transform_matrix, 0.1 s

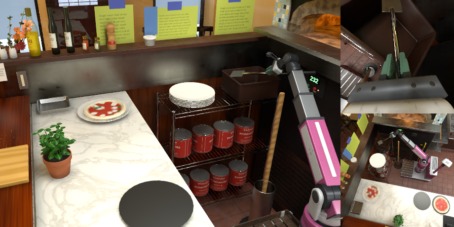R 738 -151 1246, 74 18 -65, 59 -64 50, 15. Camera -897 1182 1989, 82 -33 -47, -36 -93 1
matrix: 0.324 0.590 0.740 0.738 0.750 -0.637 0.179 -0.151 0.576 0.497 -0.649 1.246; gripper: 0.015

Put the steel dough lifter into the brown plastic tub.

matrix: 0.386 0.631 0.672 0.749 0.714 -0.666 0.215 -0.152 0.584 0.397 -0.708 1.219; gripper: 0.000
